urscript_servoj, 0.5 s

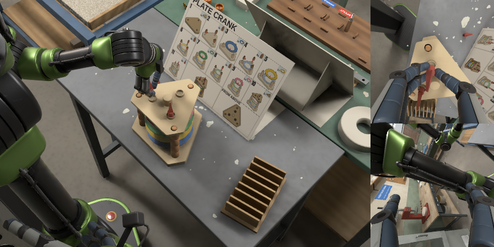R joints 57 9 128 20 115 -14, 122 -347 1420, -52 79 -32, 55 2 -84, 126, tips 0 -75 146, 12 74 147, -12 74 147. L joints -28 -12 124 -35 -92 -124, 394 129 1073, -1 1 -100, 80 60 0, 6, tips 0 12 145, 12 -13 147, -12 -10 147. Torso joints 835. Base. Camera 228 -602 2019, 19 51 -84, 94 -35 0
servoj([0.9981, 0.1502, 2.2285, 0.3441, 2.0034, -0.2385]) # right
rq_move(0) # right
set_thumb([0.000, -0.075, 0.146]) # right
set_index([0.012, 0.074, 0.147]) # right
set_middle([-0.012, 0.074, 0.147]) # right
servoj([-0.4804, -0.2116, 2.1691, -0.6185, -1.6046, -2.1604]) # left
rq_move(243) # left
set_thumb([0.000, 0.012, 0.145]) # left
set_index([0.012, -0.013, 0.147]) # left
set_middle([-0.012, -0.010, 0.147]) # left
set_torso([0.835])
set_base([0.000, 0.000, 0.0000])

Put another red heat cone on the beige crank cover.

servoj([0.9972, 0.1501, 2.2280, 0.3433, 2.0038, -0.2395]) # right
servoj([-0.4815, -0.2156, 2.1446, -0.6181, -1.5796, -2.1401]) # left
rq_move(255) # left
set_thumb([0.000, 0.004, 0.142]) # left
set_index([0.012, -0.005, 0.144]) # left
set_middle([-0.012, -0.005, 0.145]) # left
set_base([0.000, 0.000, -0.0003])
